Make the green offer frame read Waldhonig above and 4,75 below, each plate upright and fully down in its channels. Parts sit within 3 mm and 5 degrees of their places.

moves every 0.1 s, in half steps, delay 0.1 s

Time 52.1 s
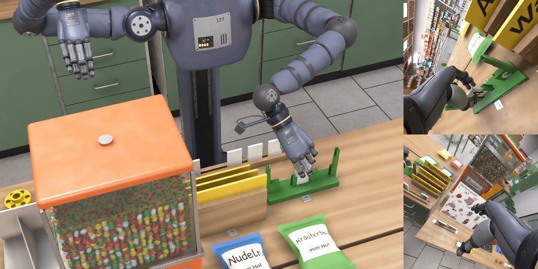C541 R416693543500600500527500404096t515488623i521606624m504606625r487607622l472604602e362697604 L557764511540591509469505595022t515471624i524435626m506435625r490460566l479461560e589703583

L500500500t500496500i500506500m500505500
L501502502
L499502502i500506500m500505500
Lt500497500i500506500m500505500
Lt500497500i500506500m500505500
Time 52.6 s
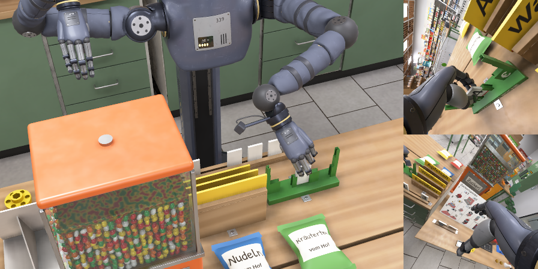C541 R416693543500600500527500404096t515488623i521606624m504606625r487607622l472604602e362697604 L557764511540591509469505595012t515468624i524441626m506440625r490460566l479461560e589703583

L500502500t500497500i500506499m500505500
Lt500497500i500502499m500505500
Lt500496501m500500499
Lm500499500
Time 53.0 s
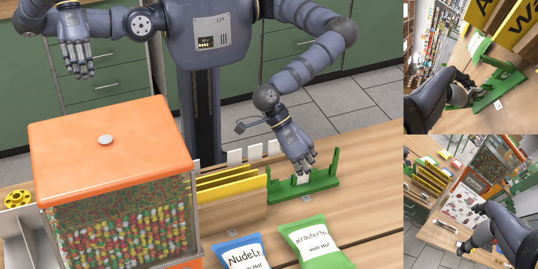C541 R416693543500600500527500404096t515488623i521606624m504606625r487607622l472604602e362697604 L557764511540591508469505595004t515464624i524445625m506445626r490460566l479461560e589703583

L499498502t500499499i499502499m500502499
L501492502t500495498i499504499m500506499r500500499l500500499
L501484502t501491496i498507498m499509497r500500497l501500497
L501470502t501489496i498508497m499509496
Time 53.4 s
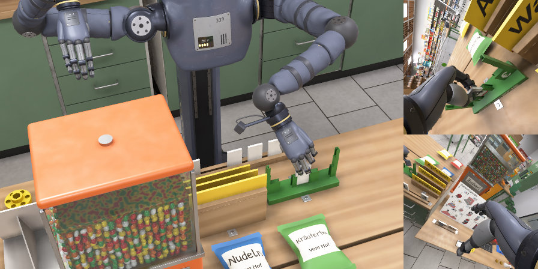C541 R416693543500600500527500404096t515488623i521606624m504606625r487607622l472604602e362697604 L557764511540591509469505595003t515463624i524445625m507445626r490460566l479461559e589703583

L499458502t501488496r500500497
L499452502i499507498r500500497l501500497
L504452501i499506498e502470508
L520458505r500500497
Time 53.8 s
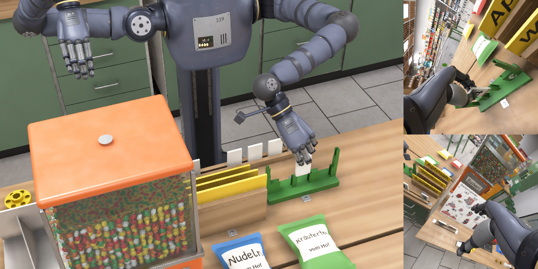C541 R416693543500600500527500404096t515488623i521606624m504606625r487607622l472604602e362697604 L557755511540591508469505595002t515463624i524446625m506446625r490460562l479461555e590699584

L538466510r500499497l500500498
L555482518
L564498522
L550512516502500499500r500499498l500499498
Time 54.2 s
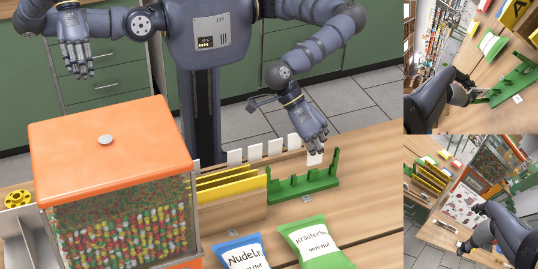C541 R416693543500600500527500404096t515488623i521606624m504606625r487607622l472604602e362697604 L566749514540591508469505595002t515463624i524446625m506446625r490459559l479461553e596695589

L527518507
L509512502
Lm500506497r499499499l500499499
hold
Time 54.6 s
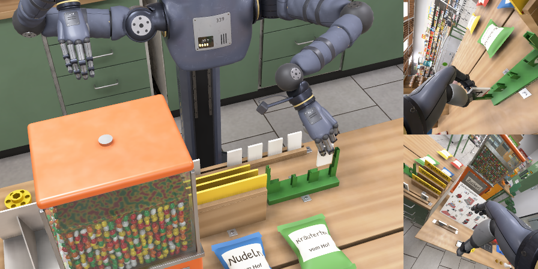C541 R416693543500600500527500404096t515488623i521606624m504606625r487607622l472604602e362697604 L572751516540591509469504595002t515463624i524446625m506446625r490459557l479460551e601697593

L501500502
hold
L506506498502500501500
L509512495507502504500
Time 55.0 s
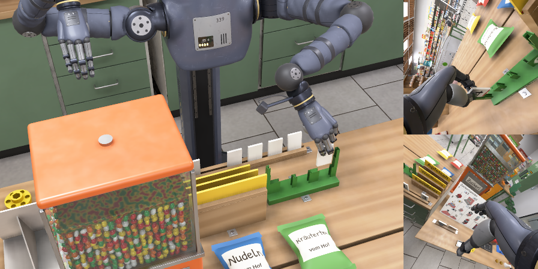C541 R416693543500600500527500404096t515488623i521606624m504606625r487607622l472604602e362697604 L572752516540591509469504595002t515463624i524446625m507446625r490458556l478459551e601697592

L508514498
L504516501e500500500
L502520501
L498522501
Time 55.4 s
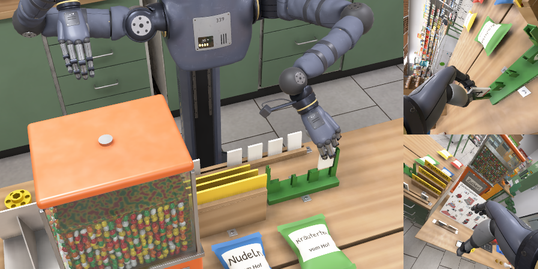C541 R416693543500600500527500404096t515488623i521606624m504606625r487607622l472604602e362697604 L573755515538592512470500595002t515463624i524446625m507446625r490458556l478459551e602698593

L498528501
L500530500
L500528500
L500524500
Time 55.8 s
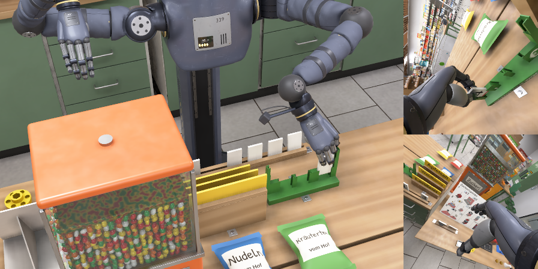C541 R416693543500600500527500404096t515488623i521606624m504606625r487607622l472604602e362697604 L573761515538592512470500595002t515463624i524446625m507446625r490458556l478459551e601701592

L500516500
L500510500
L500506500
hold
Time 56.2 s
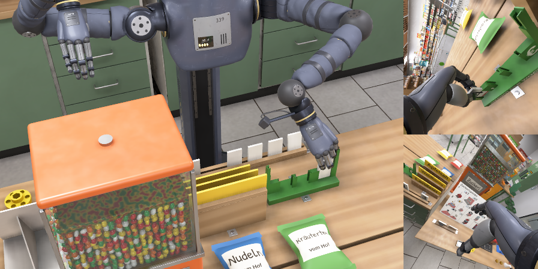C541 R416693543500600500527500404096t515488623i521606624m504606625r487607622l472604602e362697604 L573764515538592512470501595002t515463624i524446625m507446625r490458556l478459551e601703591

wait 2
Lt500493498i499503499m499503499
Lt501500500i500500501m500501500
L501500502t500502500i500498500m500498500
Lt500503500i500497500m500497500
L502502499t500503499i500496499m500496499
Lt500507500i500491500m500490500r500501502l500501501
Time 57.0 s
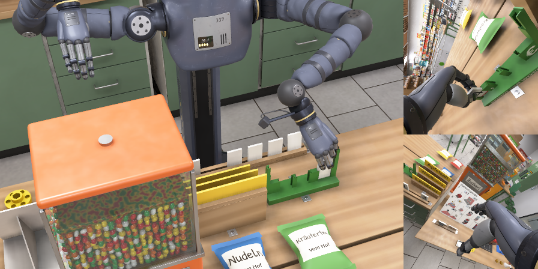C541 R416693543500600500527500404096t515488623i521606624m504606625r487607622l472604602e362697604 L573764515538592512470500595006t515465624i524445625m507445625r490458556l478459551e601703591

Lt500506500i500492500r500501504l500502505
Li500494500l500501504
Lr500501506
Li500499500l501500502
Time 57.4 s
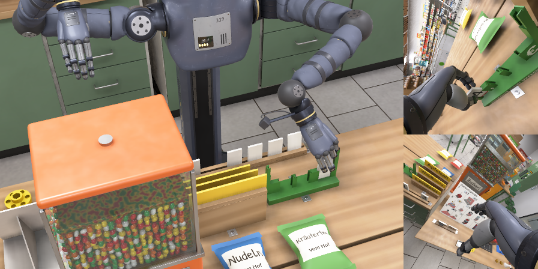C541 R416693543500600500527500404096t515488623i521606624m504606625r487607622l472604602e362697604 L573765515538592512470500595021t515471624i524436625m507435625r490459560l478461555e601703591

L500498500r500501505
Lr500500502
L500494500r500500502l500500502
L500488500
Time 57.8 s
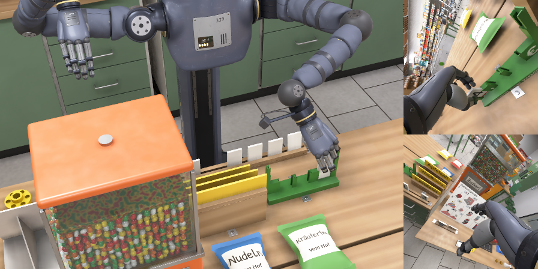C541 R416693543500600500527500404096t515488623i521606624m504606625r487607622l472604602e362697604 L573764515538592512470500595022t515472624i524435625m507435626r490460565l479461557e601703591

L501478502
L501468502l501500502
L498466507499500504500
L493470521495500512500e520484521
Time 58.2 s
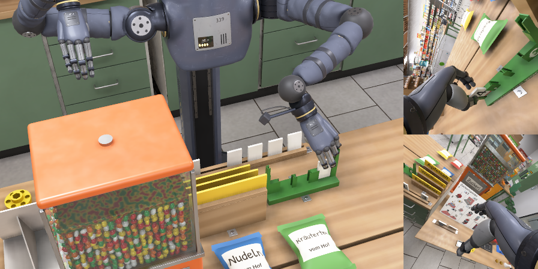C541 R416693543500600500527500404096t515488623i521606624m504606625r487607622l472604602e362697604 L573760515538592512470500595022t515472624i524435625m507435626r490460566l478461559e602701592

L484480542492500517500e532486533
L475486561491500521500
L468492575490500523500
L464498582490500523500
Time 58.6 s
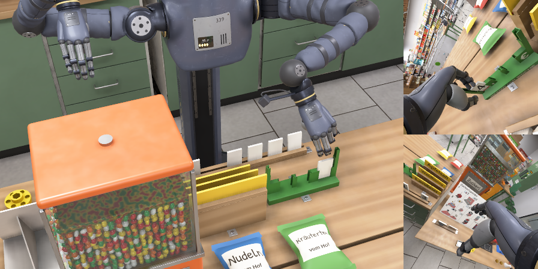C541 R416693543500600500527500404096t515488623i521606624m504606625r487607622l472604602e362697604 L569755524527596507470502595022t515472624i524435625m507435626r490460566l479461560e608699599

L462506583492500523500
L464514580492500525500e535514544
L471518568492500523500e530512542
L479524547494500516500e520516528
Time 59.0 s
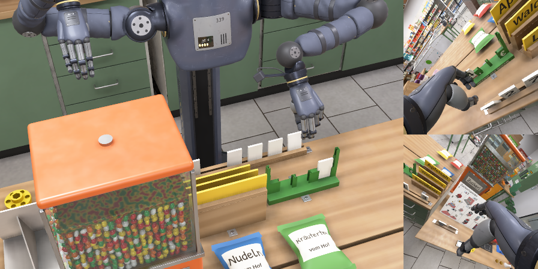C541 R416693543500600500527500404096t515488623i521606624m504606625r487607622l472604602e362697604 L560756541509600499469504595022t515472624i524435625m507435626r490460566l479461560e617702609

L488530526498500509500e512522513
L496532507e502522499
L499532498e499514496
L499532498
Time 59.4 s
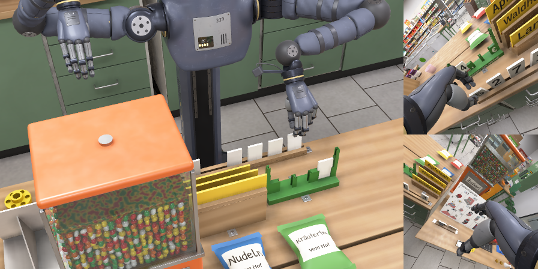C541 R416693543500600500527500404096t515488623i521606624m504606625r487607622l472604602e362697604 L557762548501600496469505595022t515472624i524435625m507435626r490460566l479461560e620706613

L500522500
L500508500
hold
hold
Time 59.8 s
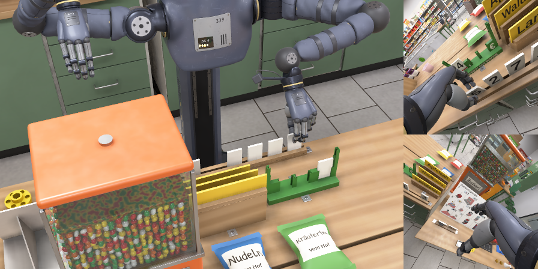C541 R416693543500600500527500404096t515488623i521606624m504606625r487607622l472604602e362697605 L557767548501600496469504595022t515472624i524435625m507435626r490460566l479461560e620708612

L501500498t500496500i500504500m500505500
L503502495
L503502495t500496500i500505500m500506500
L501502496t500496500i500505500m500506500
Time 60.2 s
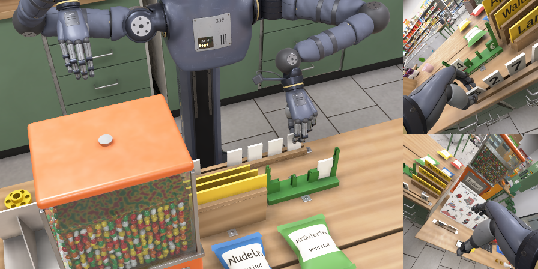C541 R416693543500600500527500404096t515488623i521606624m504606625r487607622l472604602e362697605 L557767547501600496469504595015t515469624i524438625m507439626r490460566l479461560e620708612

Li500505500m500506500
L501500498t500496500i500505500m500506500
Lt500496500i500505500m500506499
Lt500496500i500505500
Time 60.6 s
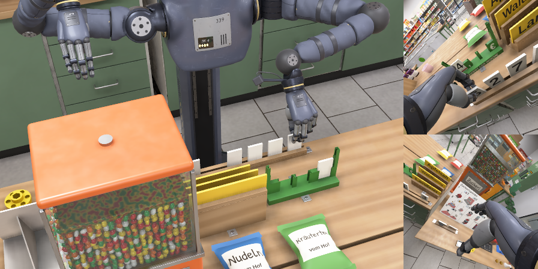C541 R416693543500600500527500404096t515488623i521606624m504606625r487607622l472604602e362697605 L557767547501600496469504595006t515465624i524444625m507445626r490460566l479461560e619708612

Lt500499500i500501500m499502499
Lt500493498i499502499m499504498r500500498l500500499
L501494502t501488496i498504498m499506497r500500497l500500497
L501488502t501487495i498505497
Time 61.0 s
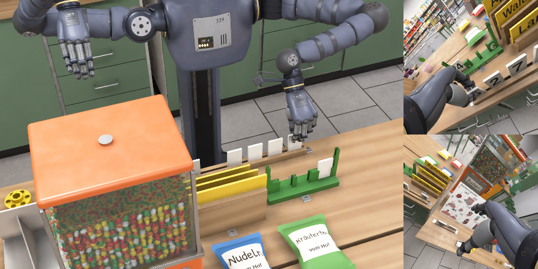C541 R416693543500600500527500404096t515488623i521606624m504606625r487607622l472604602e362697605 L557767547501600496469504595003t515464625i524446626m506447626r490460565l479461559e619708612

L500478500t501487496i499506498m499508497r500500497l501500497
L499468498m499508496r500500497
L497450495l501499498
L496434485r500500497l500500498
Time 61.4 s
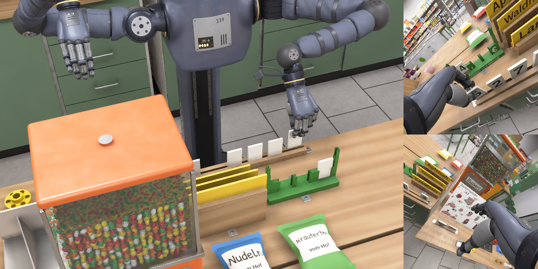C541 R416693543500600500527500404096t515488623i521606624m504606625r487607622l472604602e362697605 L557762546501600496469504595002t515463624i524446626m506448626r490460562l479461556e620706612

L490428461e482460480
L481432439m500507497r500499497l500500498e469460463
L476448419e460472451
L474468410e451488443
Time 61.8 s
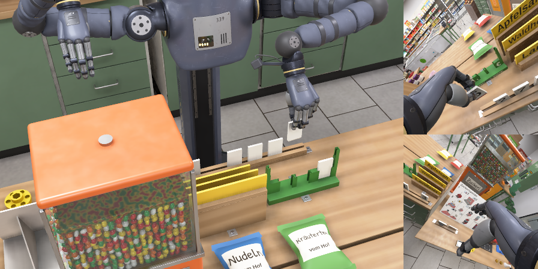C541 R416693543500600500527500404096t515488623i521606624m504606625r487607622l472604602e362697604 L554746536501600496469504595002t515463624i524447626m506448626r490460559l479460553e616698608

L472486404r500499498l500499498e447498440
L475504405e443502441
L477522415
L481534430r500499499l500499499
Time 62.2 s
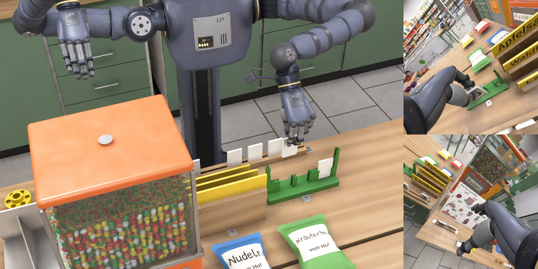C541 R416693543500600500527500404096t515488623i521606624m504606625r487607622l472604602e362697604 L548745515501600497469504595002t515463624i524447626m506447626r490459557l478459551e604697595

L489536458
L495528483
L501516498
hold
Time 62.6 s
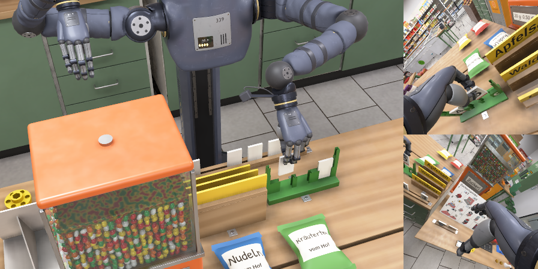C541 R416693543500600500527500404096t515488623i521606624m504606625r487607622l472604602e362697604 L546751507501600496469504595002t515463624i524447626m506447626r490458556l478458551e597701589

hold
hold
L499506496500504500500
L500512492501508498500
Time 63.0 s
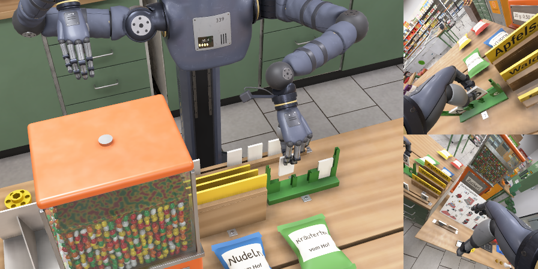C541 R416693543500600500527500404096t515488623i521606624m504606625r487607622l472604602e362697604 L546752507501600496470504595002t515463624i524447626m506447626r490458556l478458551e598701589

L500516494501506498500
L499516498
L500520500
L501524502
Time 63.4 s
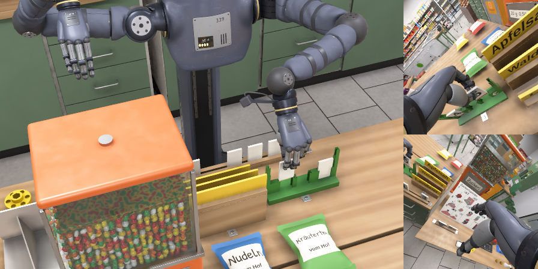C541 R416693543500600500527500404096t515488623i521606624m504606625r487607622l472604602e362697604 L546755506502600497473504596002t515463624i524447626m506447626r490458556l478458551e597703588

L501528502
L500528500e497508497
L500526500e500504500
L500522500
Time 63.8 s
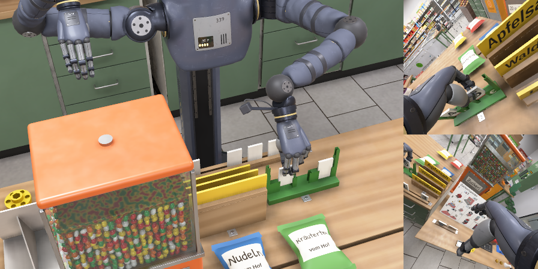C541 R416693543500600500527500404096t515488623i521606624m504606625r487607622l472604602e362697604 L546761506502600497473504596002t515463624i524447626m506447626r490458556l478458551e597706588

L500518500
L500512500
hold
hold
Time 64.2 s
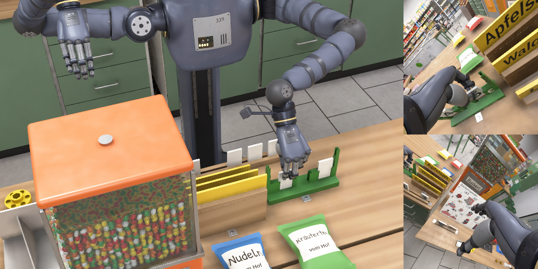C541 R416693543500600500527500404096t515488623i521606624m504606625r487607622l472604602e362697604 L546765506502600497473504596001t515463624i524447625m506448626r490458556l478458551e597707588

Lt500493498i499503499m500504498
Lt500501500i500501500m500501500
Lt500502500i500498500m500498500
Lt500503500i500497500m500497500
Lt500503500i500496500m500496500
Lt500507500i500491500m500489500r500501502l500501501
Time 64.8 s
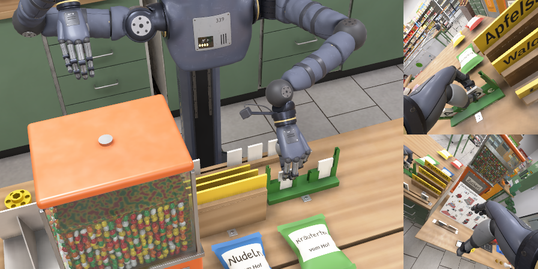C541 R416693543500600500527500404096t515488623i521606624m504606625r487607622l472604602e362697604 L546765506502600497473504596007t515466625i524444626m507445626r490458556l478458551e597707588

Lt500505500i500491500r500501506l501502505
Lm500492499r500501505l500501504
Lm500497499l501502504
Lr500500502l500501504
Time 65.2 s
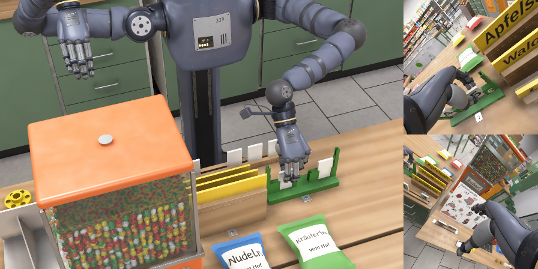C541 R416693543500600500527500404096t515488623i521606624m504606625r487607622l472604602e362697604 L546765506502600497473504596022t515472624i524435626m507435625r490459561l478460555e597707588

L500498500l501501504
Lr500500502l500499503
L501494502r500500502l500500502
L501488502l500500501
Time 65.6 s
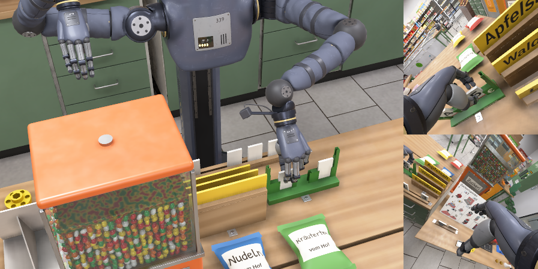C541 R416693543500600500527500404096t515488623i521606624m504606625r487607622l472604602e362697604 L546765506502600497473504596023t515472625i524435626m507434625r490459563l479461559e597707587

L502478499r500500502
L500468500
L496466507
L489472520
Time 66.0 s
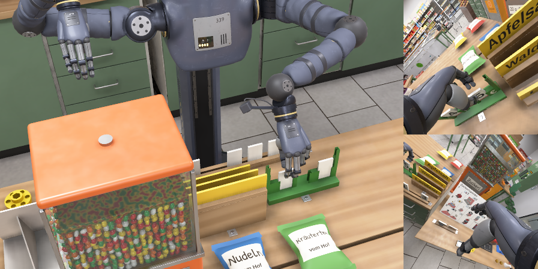C541 R416693543500600500527500404096t515488623i521606624m504606625r487607622l472604602e362697604 L546759507502600497473504596023t515472625i524435626m507434625r490459565l478461560e597705588

L478480535501498502500
L467488554e503484505
L456494568500496500500e501482504
L452500575e498488501
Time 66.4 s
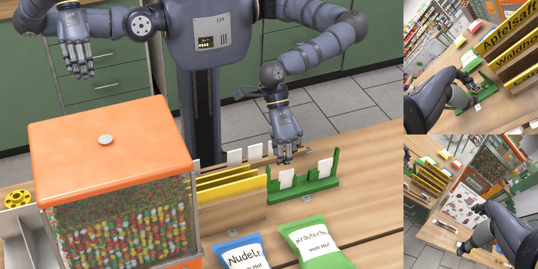C541 R416693543500600500527500404096t515488623i521606624m504606625r487607622l472604602e362697604 L540755516502600496472504596023t515472625i524435626m507434625r490459565l478461560e598702589

L452506575500498500500
L453510573
L460518560501498502500
L472526543
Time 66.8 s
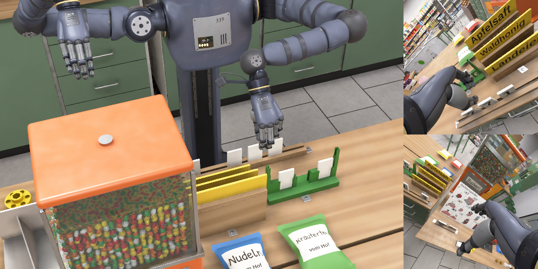C541 R416693543500600500527500404096t515488623i521606624m504606625r487607622l472604602e362697604 L530757532502600496470505595023t515472625i524435626m507434625r490459565l478461560e597701588

L484530525
L494532510e492510494
L500532500
L501530498500500500500
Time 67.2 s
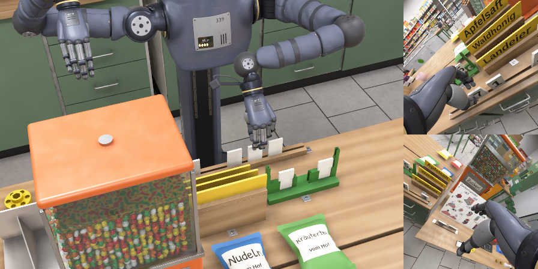C541 R416693543500600500527500404096t515488623i521606624m504606625r487607622l472604602e362697604 L527763537501600496469504595023t515472625i524435626m507434625r490459565l478461560e595704587

L500524500
L500510500
hold
hold
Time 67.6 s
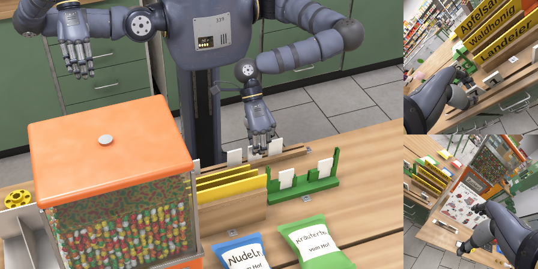C541 R416693543500600500527500404096t515488623i521606624m504606625r487607622l472604602e362697604 L527767537501600496469504595023t515472625i524435626m507434625r490459565l478461560e595706586

Lt500495500i500505500m500504500
L502500499i500506500m500505500
Lt500495500i500506500
L502502499t500495500i500506500m500505500
Lt500495500i500506500m500505500
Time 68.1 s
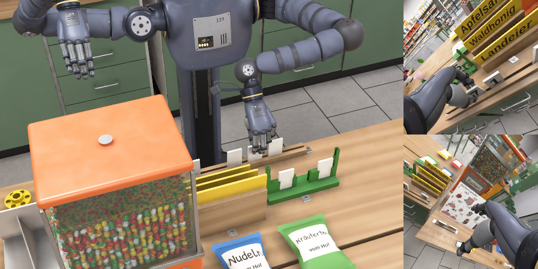C541 R416693543500600500527500404096t515488623i521606624m504606625r487607622l472604602e362697604 L527767537501600496469504595012t515467625i524441626m507439625r490459565l478461560e595706586

Lt500495500i500506500m500505500
Lt500495500i500506499m500505500
Lt500499500i500502499m500505500
Lt500500499m500505500
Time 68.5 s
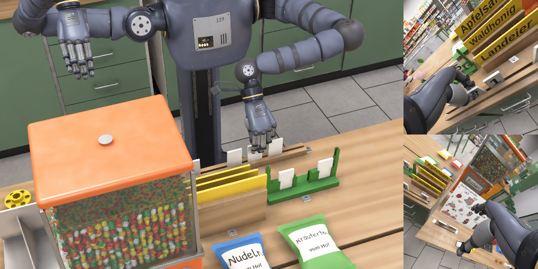C541 R416693543500600500527500404096t515488623i521606624m504606625r487607622l472604602e362697604 L527768536501600496469504595004t515464625i524446626m507444625r490459565l478461560e595707586

L500500500t500492498i499504499m499501499
L500494500t501486496i498506498m499502498r500500498l501499498
L500488500t501482494i498508497m499503497r500500497
L500478500t502485495m500506497l501500497
